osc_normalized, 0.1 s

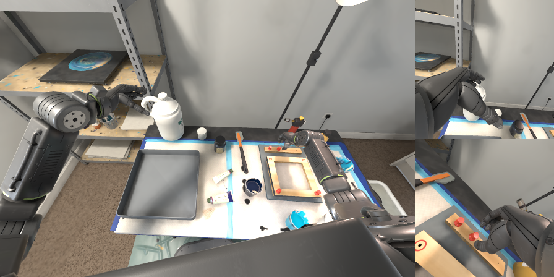R 516 -486 77, -1 1 -100, 99 -12 -1, 29, tips 12 19 104, 20 60 105, 6 61 105, -8 34 55, -18 32 50. L 537 113 438, 16 -76 -63, -99 -12 -11, 81, tips 13 10 103, 18 -89 104, 3 -89 105, -11 -90 102, -24 -88 86. Base. Head -10 53. Camera 121 -10 753, 60 -11 -79, -18 -98 0

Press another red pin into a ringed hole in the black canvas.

[0.001, 0.001, 0.003, 0.000, 0.000, 0.000, 0.27, 0.000, 0.000, 0.000, 0.000, 0.000, 0.000, 0.000, 0.000, 0.000, 0.000, 0.000, 0.000, 0.000, 0.000, 0.000, -0.002, 0.002, 0.001, 0.000, 0.000, 0.000, -1.00, 0.000, 0.000, 0.000, 0.000, 0.000, 0.000, 0.000, 0.000, 0.000, 0.000, 0.000, 0.000, 0.000, 0.000, 0.000, 0.000, 0.000, 0.000, 0.000, 0.000]
